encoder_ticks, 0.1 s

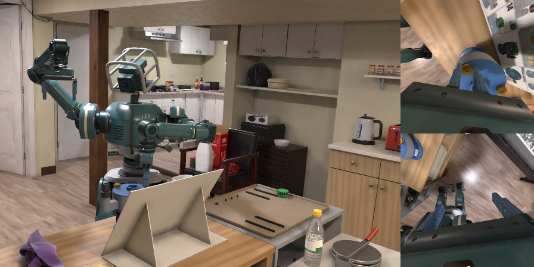R joints -1 134 40 98 -36 111 -144, 297 -292 467, 0 0 -100, 0 -100 0, 110. L joints 94 23 -85 80 -87 97 147, 521 89 177, 0 -1 -100, 100 0 0, 24. Torso joints 411. Base. Camera 2033 154 652, -98 9 -18, 8 100 5
2042,3575,2509,3159,1636,3313,406,110,3115,2307,1082,2955,1053,3147,3726,24,411,0,0,2048

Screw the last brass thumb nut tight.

2042,3575,2509,3159,1636,3313,406,110,3113,2307,1085,2956,1050,3148,3547,14,411,0,0,2048
